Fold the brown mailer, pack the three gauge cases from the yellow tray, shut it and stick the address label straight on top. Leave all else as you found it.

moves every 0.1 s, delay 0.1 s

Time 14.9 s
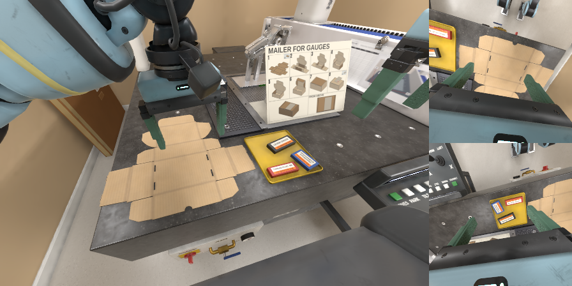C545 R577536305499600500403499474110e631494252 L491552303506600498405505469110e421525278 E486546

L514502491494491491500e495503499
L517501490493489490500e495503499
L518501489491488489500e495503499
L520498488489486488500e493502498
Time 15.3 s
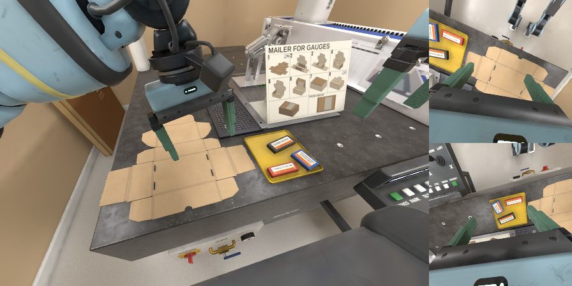C545 R577536305499600500403499474110e631494252 L497553299521597491412514455110e419525277 E486546

L521496486487484487500e492504498
L523494485485483486500e492504498
L523492486483482486500e492504498
L524487486480480486500e492506498
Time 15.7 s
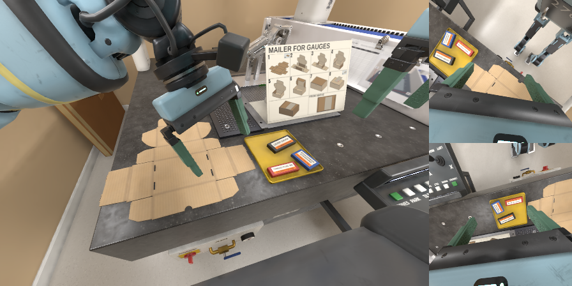C545 R577535305499600500403499474110e631494252 L507551293543588480430519431110e416527276 E486546

L524484486477479486500e490507498
L523480488474478485500e489506497
L521476491470477486500e488505496
L520474494467477487500e490507497
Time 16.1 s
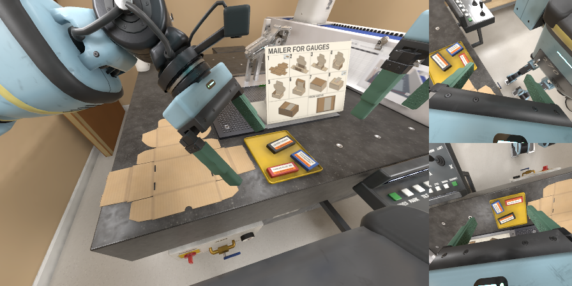C545 R577536305499600500403499474110e631494252 L517544288568567470459502409110e412529275 E486546

L518471498464477487500e489506496
L515470503461476487500e489507496
L512468509458476488500e488506495
L508470515455478488500e490507496
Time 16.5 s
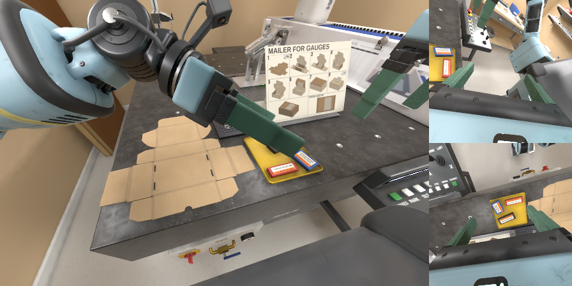C545 R577536305499600500403499474110e631494252 L525531288589534471488454412110e408531274 E486546

L504470522453478488500e488509495
L499475528451478488500e489509495
L494478533449479487500
L490486539447480486500
